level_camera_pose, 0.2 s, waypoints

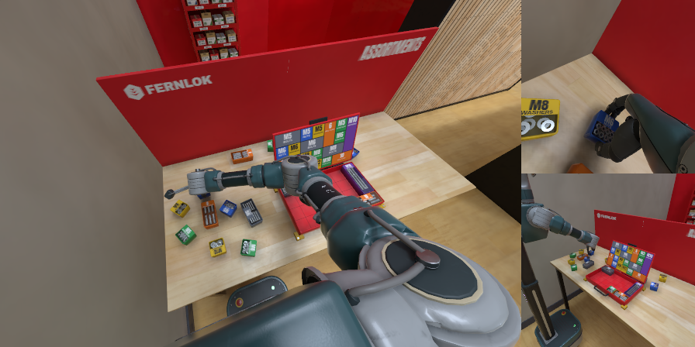R -259 675 383, 0 100 0, -45 0 89, 49, tips 15 15 124, 23 79 125, 6 79 125, -10 40 64, -21 39 58. Base. Head -20 55. Camera 712, 0 82 57, 100 0 0
R435669346500600500455500589049t500500500i500500500m500500500r500500500l500500500 B500500500 E500500

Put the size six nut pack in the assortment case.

R435669346500600500455500589034t501518498i500491499m500491499r500500497l501501498
